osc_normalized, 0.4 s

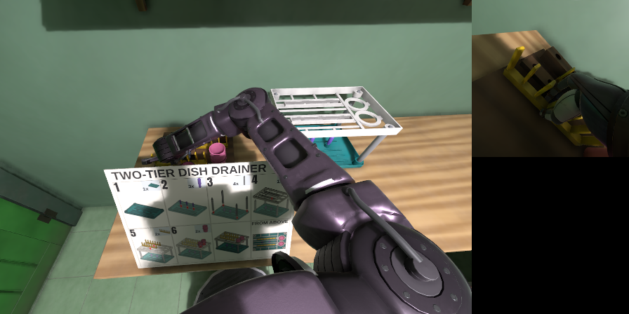R 581 -12 25, -1 0 -100, 96 -27 0, 12, tips 13 25 104, 17 49 105, 3 48 105, -11 47 102, -24 45 91. Base. Camera 120 -34 565, 56 -27 -78, -43 -90 0

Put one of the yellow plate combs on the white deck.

[0.013, 0.008, 0.117, 0.000, 0.000, 0.000, 1.00, 0.000, 0.000, 0.000, 0.002, -0.007, -0.004, 0.000, -0.011, -0.004, 0.003, -0.007, -0.002, 0.000, 0.000, 0.000, 0.000, 0.000, 0.000]
